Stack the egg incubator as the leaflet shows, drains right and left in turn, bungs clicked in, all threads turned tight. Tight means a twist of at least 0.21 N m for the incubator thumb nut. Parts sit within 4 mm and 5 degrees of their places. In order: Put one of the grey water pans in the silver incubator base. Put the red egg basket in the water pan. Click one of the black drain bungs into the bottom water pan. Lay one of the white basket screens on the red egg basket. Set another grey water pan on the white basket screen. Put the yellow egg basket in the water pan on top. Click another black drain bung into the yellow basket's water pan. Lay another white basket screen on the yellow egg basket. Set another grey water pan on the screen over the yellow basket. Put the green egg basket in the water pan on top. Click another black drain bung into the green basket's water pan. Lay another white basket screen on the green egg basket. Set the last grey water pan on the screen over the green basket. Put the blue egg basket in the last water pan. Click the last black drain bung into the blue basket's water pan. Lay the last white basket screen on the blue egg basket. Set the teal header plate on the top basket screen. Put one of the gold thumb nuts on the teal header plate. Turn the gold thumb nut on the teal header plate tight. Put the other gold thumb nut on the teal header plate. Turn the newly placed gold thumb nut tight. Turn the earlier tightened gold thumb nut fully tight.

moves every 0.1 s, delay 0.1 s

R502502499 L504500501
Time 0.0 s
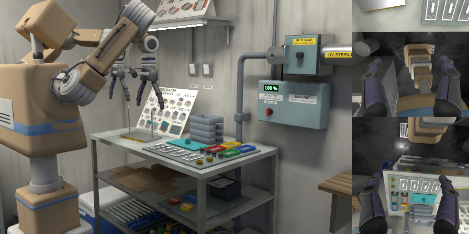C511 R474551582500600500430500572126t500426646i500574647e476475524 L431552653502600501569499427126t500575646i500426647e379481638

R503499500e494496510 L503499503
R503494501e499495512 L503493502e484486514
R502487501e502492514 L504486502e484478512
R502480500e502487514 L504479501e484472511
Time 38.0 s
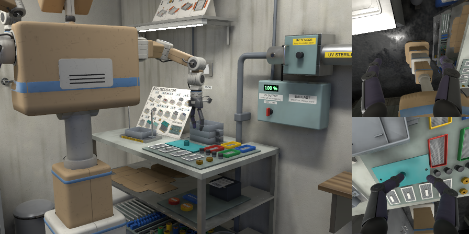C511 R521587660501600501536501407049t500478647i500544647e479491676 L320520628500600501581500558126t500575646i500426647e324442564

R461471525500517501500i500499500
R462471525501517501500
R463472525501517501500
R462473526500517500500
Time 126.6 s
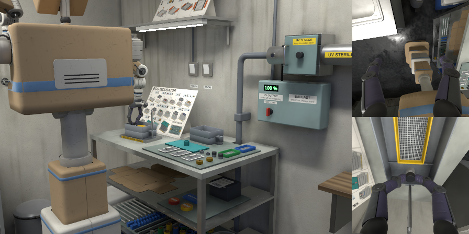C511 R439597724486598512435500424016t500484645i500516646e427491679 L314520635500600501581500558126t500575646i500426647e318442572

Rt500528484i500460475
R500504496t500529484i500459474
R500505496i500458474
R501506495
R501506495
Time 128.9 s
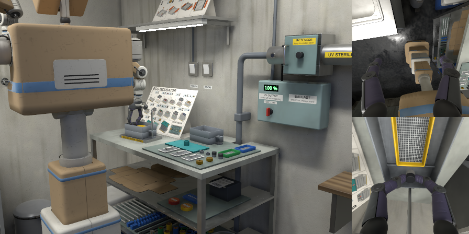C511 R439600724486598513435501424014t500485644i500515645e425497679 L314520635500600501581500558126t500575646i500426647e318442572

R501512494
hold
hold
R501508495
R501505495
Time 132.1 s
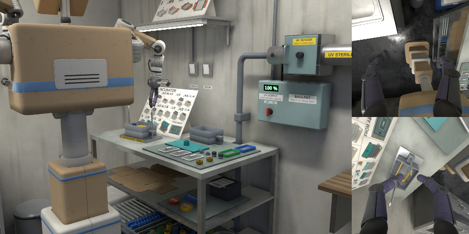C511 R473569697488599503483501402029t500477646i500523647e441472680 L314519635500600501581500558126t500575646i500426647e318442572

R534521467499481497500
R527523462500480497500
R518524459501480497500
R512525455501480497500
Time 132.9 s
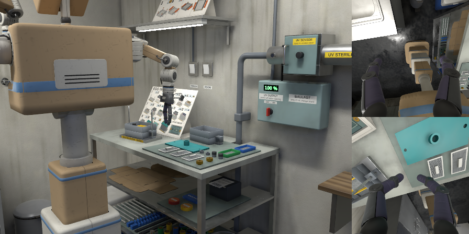C511 R489589665496600499537500407029t500477646i500523647e457494686 L314519636500600501581500558126t500575646i500426647e318442572

R506526451501481498500
R505526453501482498500
R503525464500486499500
R502523474500491499500
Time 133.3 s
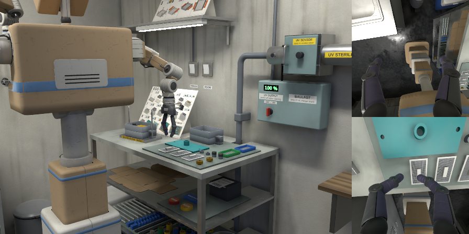C511 R491600647500600500560500420029t500477646i500523647e472508683 L314519636500600501581500558126t500575646i500426647e318442572

R501514485500495500500
R500505492
hold
hold
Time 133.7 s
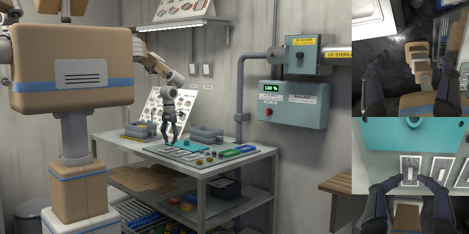C511 R492605643500600500565500424029t500477646i500523647e474512682 L314520636500600501581500558126t500575646i500426647e318442572

hold
hold
R499500496
R499501496
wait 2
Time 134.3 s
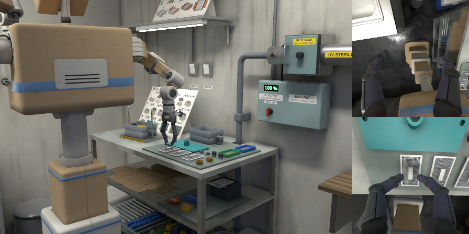C511 R491605643500600500565500424029t500477646i500523647e474512682 L314520636500600501581500558126t500575646i500426647e318442572

hold
R499507495
R498513495
R498516495
R498514496
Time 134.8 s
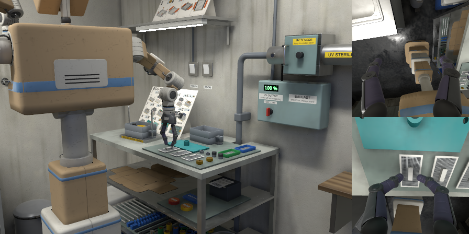C511 R491609643500600500565500424029t500477646i500523647e473515681 L314520636500600501581500558126t500575646i500426647e318442572

R499509496
hold
hold
hold
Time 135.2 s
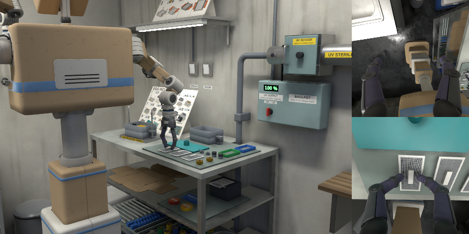C511 R491611643500600500565500424029t500477646i500522646e472517681 L314520635500600501581500558126t500575646i500426647e318442572

Rt500505500i500496500
hold
hold
Rt500505500i500496500
Rt500505500i500496500
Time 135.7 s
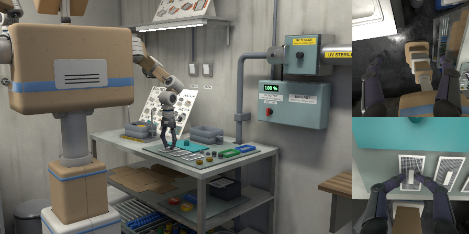C511 R491611643500600500565500424021t500482646i500519646e472517681 L314520636500600501581500558126t500575646i500426647e318442572

Ri500496500
Rt500505500i500496500
Rt500505500i500496500
Ri500496500
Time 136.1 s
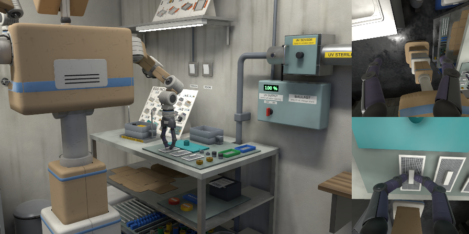C511 R491611643500600501565500424012t500487646i500515646e472517681 L314520636500600501581500558126t500575646i500426647e318442572

Rt500505500i500501500
Rt500501499i500498499
Rt500505498i500492497
Rt500508496i500485494
Rt500510496i500484494
R500495497
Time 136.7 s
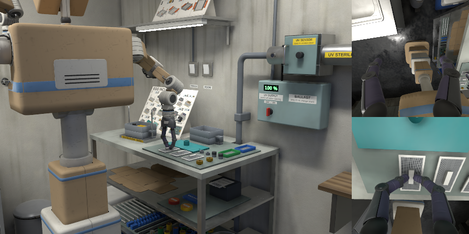C511 R491611643500600500565500424007t500489645i500513646e472517681 L314520636500600501581500558126t500575646i500426647e318442572

R500483498499501500500
R499471506499505500500
R498463518500512501500
R497460530501517501500
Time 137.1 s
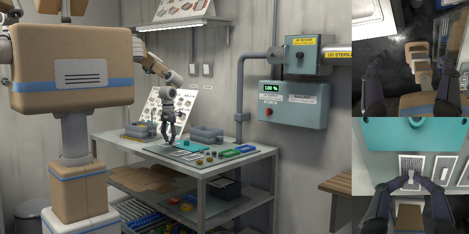C511 R490601647500600500559500419007t500489645i500513646e469507684 L314519636500600501581500558126t500575646i500426647e318442572

R497459537501520500500
R497459541500522500500
R496460541500523500500
R496460542500523500500
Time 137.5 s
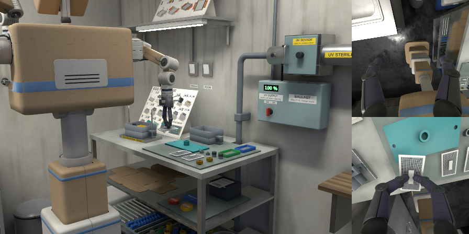C511 R488585664500600500532500405007t500489645i500513646e453489685 L314520636500600501581500558126t500575646i500426647e318442572

R496460542501523500500
R495461542501523500500e460467487
R491463543500524500500e465469485
R482470541500525500500
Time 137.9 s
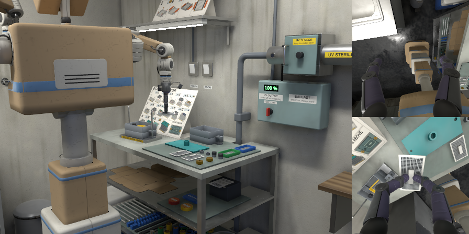C511 R486569683500600500499500400007t500489645i500513646e442474681 L314519636500600501581500558126t500575646i500426647e318442572

R471481537500526499500
R462492535500526500500
R456500533501524500500
R456503533501523500500
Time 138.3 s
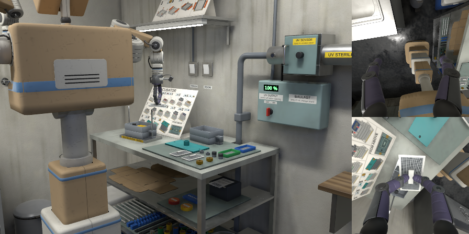C511 R471564699501600500464500407007t500489645i500513646e429470675 L314520636500600501581500558126t500575646i500426647e318442572

R458502534501523500500
R463508534500522501500
R469521528500518501500
R480537518501512500500
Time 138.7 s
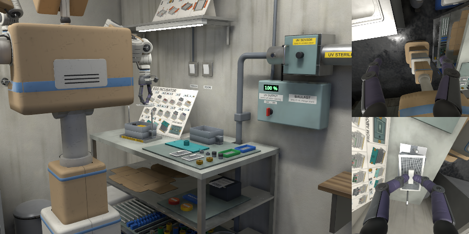C511 R455569713501600499439499421007t500489645i500513646e425472674 L314519636500600501581500558126t500575646i500426647e318442572

R491549507501506500500
R499549499
R502542496
R502528496
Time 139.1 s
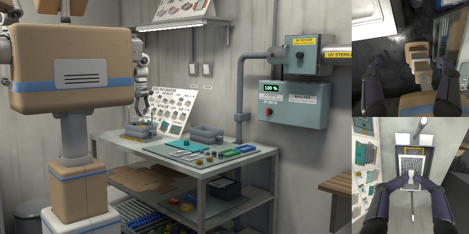C511 R452585716501600499435500424007t500489645i500513646e425483677 L314520636500600501581500558126t500575646i500426647e318442571

R502513496
hold
hold
hold
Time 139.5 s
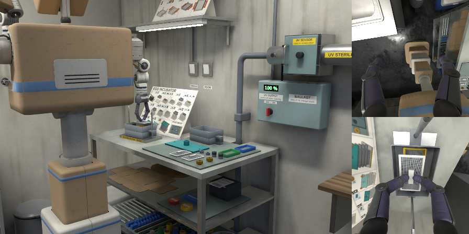C511 R452591716501600500434500424007t500489645i500513646e426488678 L314519635500600501581500558126t500575646i500426647e317442571

R501500497
R501500496
R502500490501500499500
R503501485502500498500
R502504487
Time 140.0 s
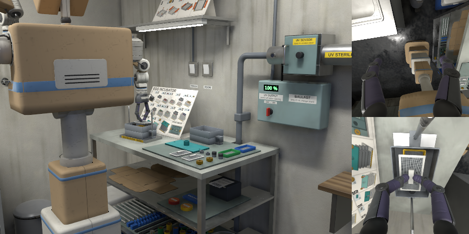C511 R453591715501600501434502425007t500489645i500513646e425488678 L314520636500600501581500558126t500575646i500426647e318442572

R501506493
R501508496
R502509496
R502506496
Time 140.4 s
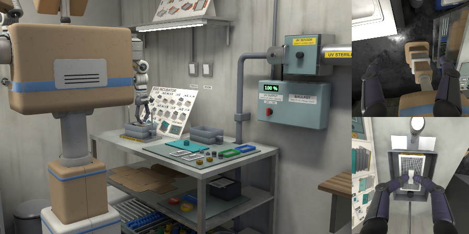C511 R453594713502600501434503425007t500489645i500513646e423489677 L314520636500600501581500558126t500575646i500426647e318442572

hold
hold
hold
hold
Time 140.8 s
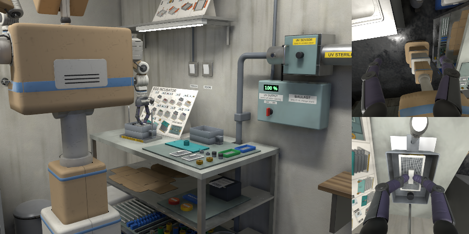C511 R453595713502600502434503425007t500489645i500513646e423491678 L314520636500600501581500558126t500575646i500426647e318442571

R500501497e503504502
R500503497501499500500e503503502
R500504497e503505502
R500505497e503509502
hold
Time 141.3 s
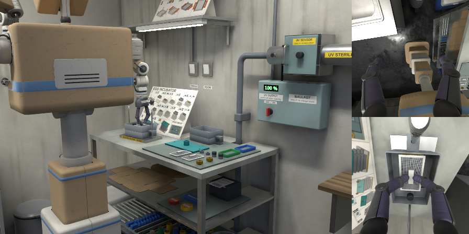C511 R453596713502600502435503424007t500489645i500513646e424491678 L314520636500600501581500558126t500575646i500426647e317442572

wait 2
Rt500507497i500489496
Rt500502499i500496499
Rt500499500i500501500
Rt500497500i500503500
Rt500495500i500505500
Rt500489500i500510500
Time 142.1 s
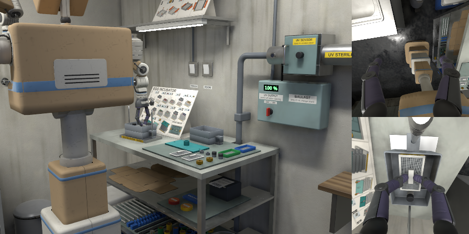C511 R453597713502600502435503424011t500487646i500515646e424491678 L314520636500600501581500558126t500575646i500426647e318442572

Rt500491500i500511500
Ri500511501
Ri500509501
hold
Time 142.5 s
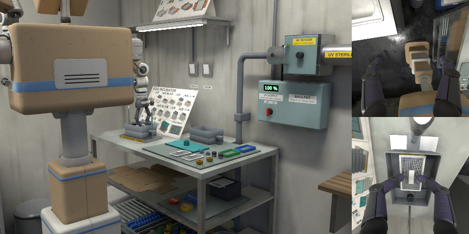C511 R453597713502600502435503424030t500477646i500524646e424491678 L314520636500600501581500558126t500575646i500426647e318442572

hold
Ri500503501
R500498497
R500489497i500501502
R500477497i500498501
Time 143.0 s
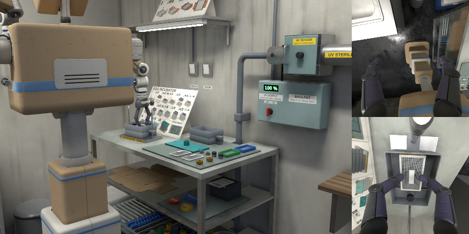C511 R453596713502600502435503424034t500477646i500528647e423490678 L314520636500600501581500558126t500575646i500426647e318442572

R501462497i500495500
R501453496i500494499
R502448495
R506450492499501500500
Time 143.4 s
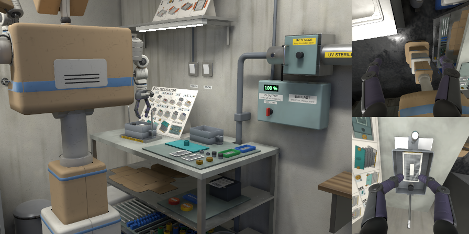C511 R453580712502600503435504424030t500477646i500524647e421477674 L314519635500600501581500558126t500575646i500426647e318442572

R519462482
R533479471498502499500
R542495468497503499500
R546503472497503499500
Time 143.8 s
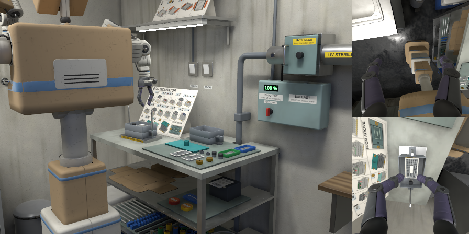C511 R462567705503600502433503426028t500477646i500522646e425470673 L314520635500600501581500558126t500575646i500426647e318442572

R550508477497502498500
R553511482498502498500
R554513487498503498500
R553513490498503499500
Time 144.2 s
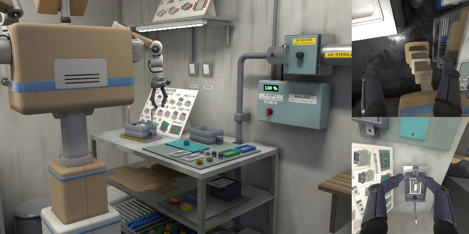C511 R483570697505600498431502428028t500477646i500522646e440475680 L314520636500600501581500558126t500575646i500426647e318442572

R553513491498503498500
R553513491498502498500
R552513491498502498500
R551513491499503499500
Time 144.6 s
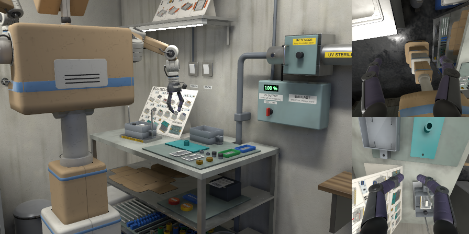C511 R502576695506600495428501430028t500477646i500522646e454480684 L314519636500600501581500558126t500575646i500426647e317442571

R551514491499503498500
R551514491499502498500
R551513491499502498500
R547514492499502499500
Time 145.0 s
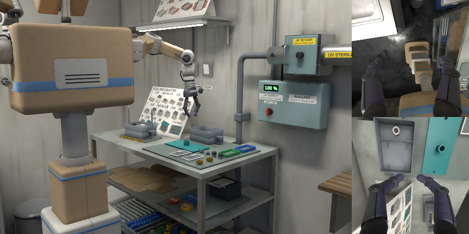C511 R527582691508599491425500433028t500477646i500522646e479488681 L314520636500600501581500558126t500575646i500426647e317442571

R535516494499502499500
R524517495
R511511497
R503504498
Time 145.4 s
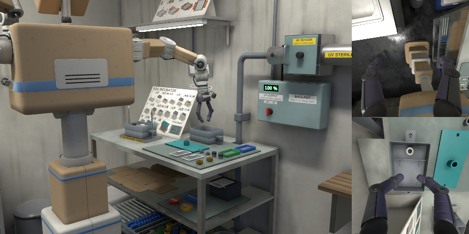C511 R540589690508599489424499435028t500477646i500522646e491494677 L314519636500600501581500558126t500575646i500426647e317442571

hold
hold
hold
hold
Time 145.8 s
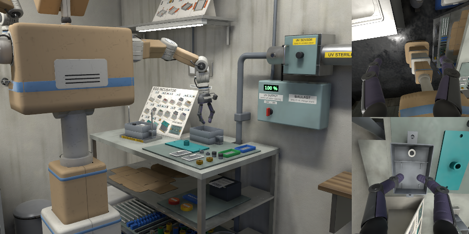C511 R541589690509599490424500435028t500477646i500522646e491494677 L314520636500600501581500558126t500575646i500426647e317442572

R499502498t500488500i500513500
R499504498t500476500i500525500
R499506497t500466500i500535500
R500506497t500465501i500539500
R499506497t500477500
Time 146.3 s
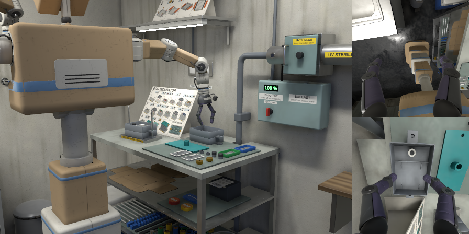C511 R540592690509599490424500435082t500450646i500548648e491495676 L314520636500600501581500558126t500575646i500426647e317442572

R500505497t500486500
R499505497t500494499i500505499
R499506497499500499500
R499510497
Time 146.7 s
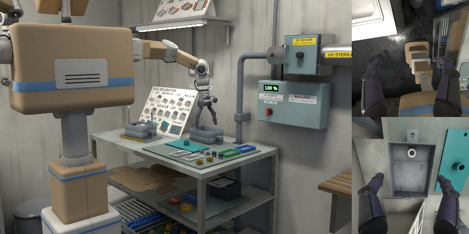C511 R540594689509599490424500435123t500430646i500570647e491497676 L314519636500600501581500558126t500575646i500426647e317442571

R499513498500500500500
R500516498
R500517498
R500511498
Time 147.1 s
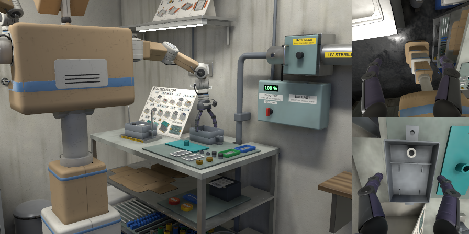C511 R540600689509599489424500435124t500430646i500570647e493501675 L314520636500600501581500558126t500575646i500426647e317442571

hold
hold
hold
hold
hold
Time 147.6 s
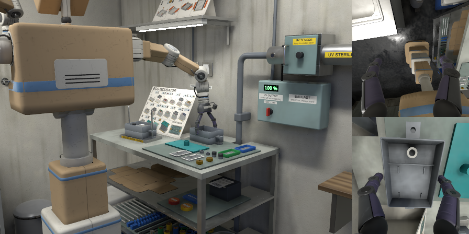C511 R540602690509599489424500435124t500430646i500570647e493502675 L314520636500600501581500558126t500575646i500426647e317442571

R499499498
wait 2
R499499497
hold
Rt500506500i500495500
Rt500507500
hold
Ri500496500
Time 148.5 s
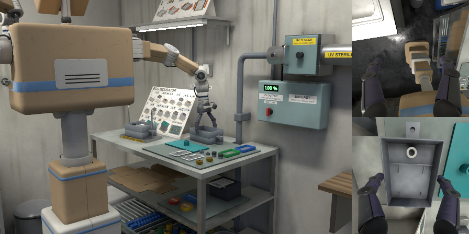C511 R540602689509599489424500435113t500436646i500565647e493501675 L314520636500600501581500558126t500575646i500426647e317442572

Rt500501500i500496500
Rt500501500i500496500
Rt500502500i500496500
Rt500503500i500501500
Rt500506501i500491501
Rt500518502i500470501
Rt500530501i500451496
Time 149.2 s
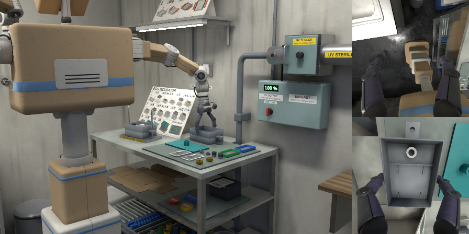C511 R540602689509599489424500435105t500439646i500560647e493501675 L314520636500600501581500558126t500575646i500426647e317442572

Rt500534500i500448495
R499498498t500536498i500448493
R497488497t500537498
R493476496
R481467494500499500500
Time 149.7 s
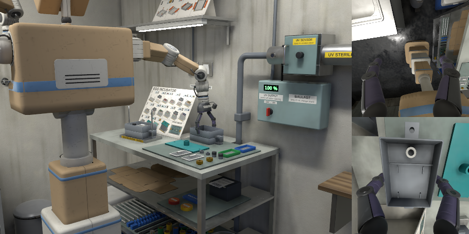C511 R540599689509599489424500435103t500439646i500559647e490498677 L314519636500600501581500558126t500575646i500426647e317442571

R470462492500498500500
R461461490
R457463489499498501500
R454464488499497501500
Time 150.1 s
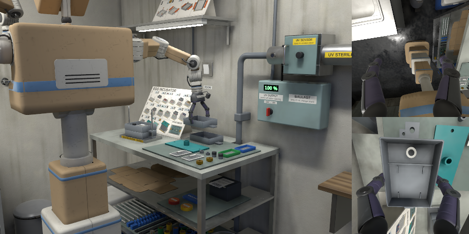C511 R527583687510599490425501434103t500440646i500559647e472487683 L314520636500600501581500558126t500575646i500426647e317442571

R454466488e443475503
R453468492499498501500e442475498
R449471497499497501500e440477493
R447476504499497501500
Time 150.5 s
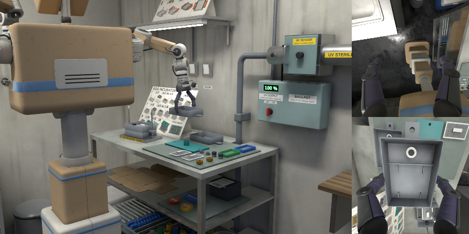C511 R507570684510599491427501431103t500440646i500559647e451477683 L314520636500600501581500558126t500575646i500426647e317442572

R447481510499498501500
R448487516499498501500
R449492521499497501500
R449494525
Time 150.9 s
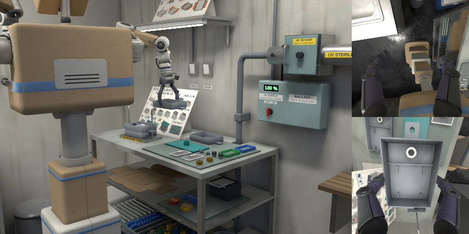C511 R486563690511599491430501429103t500440646i500559647e432471677 L314520636500600501581500558126t500575646i500426647e318442572

R450494526500498500500
R451495528500497500500
R453497529500497501500
R456499531500498501500
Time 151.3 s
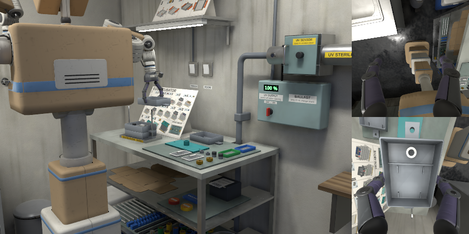C511 R467561701511599490432501427103t500440646i500559647e423470672 L314520636500600501581500558126t500575646i500426647e318442572

R459502531500498501500
R470509522
R481515512
R492512504501499500500
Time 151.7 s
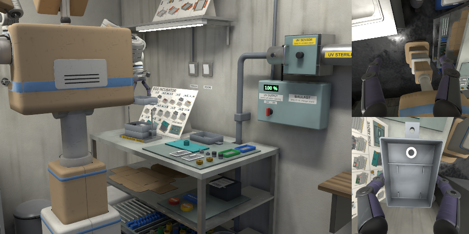C511 R449563715511599490434500425103t500440646i500559647e421472672 L314520636500600501581500558126t500575646i500426647e318442572

hold
hold
hold
hold
